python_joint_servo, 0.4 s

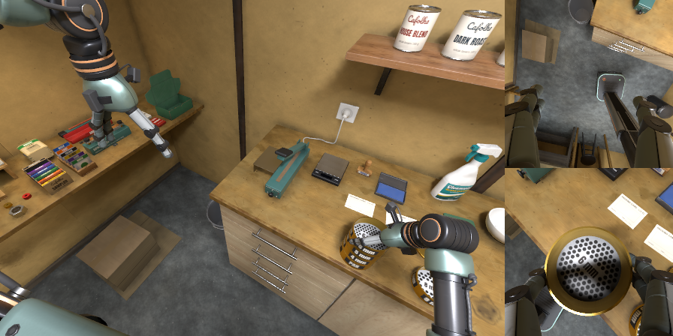R joints 10 10 106 24 -91 63, 546 -225 127, 39 25 -89, 54 -84 1, 103, tips 0 -62 146, 12 58 147, -12 59 147. L joints -3 145 116 -39 66 -74, 409 360 448, 0 0 -100, 0 -100 0, 126, tips 0 75 145, 12 -74 147, -12 -74 147. Torso joints 878. Base. Camera 132 24 742, 68 20 -71, 28 -96 0
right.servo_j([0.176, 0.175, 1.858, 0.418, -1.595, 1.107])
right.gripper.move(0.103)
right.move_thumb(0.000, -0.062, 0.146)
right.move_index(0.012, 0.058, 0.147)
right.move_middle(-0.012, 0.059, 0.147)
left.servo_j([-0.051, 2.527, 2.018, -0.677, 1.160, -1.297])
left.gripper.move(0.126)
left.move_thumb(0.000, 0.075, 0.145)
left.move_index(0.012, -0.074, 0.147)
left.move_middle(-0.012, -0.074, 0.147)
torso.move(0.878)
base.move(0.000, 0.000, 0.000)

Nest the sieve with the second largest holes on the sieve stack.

right.servo_j([0.175, 0.174, 1.855, 0.417, -1.591, 1.105])
right.gripper.move(0.098)
right.move_thumb(0.000, -0.061, 0.146)
right.move_middle(-0.012, 0.058, 0.147)
left.servo_j([-0.053, 2.529, 2.017, -0.676, 1.160, -1.298])
